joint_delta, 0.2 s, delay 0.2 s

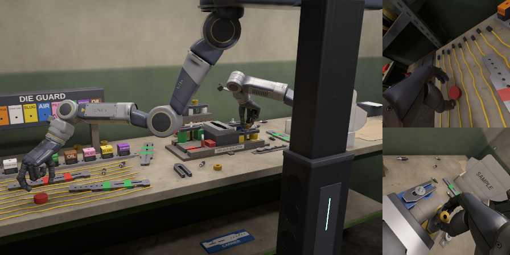R joints 22 27 -63 88 -13 -111 103, 459 -172 107, 1 0 -100, 34 -94 0, 22, tips 14 27 124, 24 65 125, 6 64 126, -10 43 56, -22 41 51. L joints 66 35 -18 54 -22 -67 60, 310 707 62, 0 0 -100, 26 -97 0, 52, tips 15 -13 124, 23 -80 125, 6 -80 126, -10 -40 66, -21 -39 60. Torso joints 746. Base. Camera -779 743 518, 86 -44 -27, -46 -89 1

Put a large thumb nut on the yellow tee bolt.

R500499500496502502500487t500501500i500499499m500499499r500500500l500500500 L494499500447488546528501t500500500i500499500m500500500r500500500l501500499 B500500500
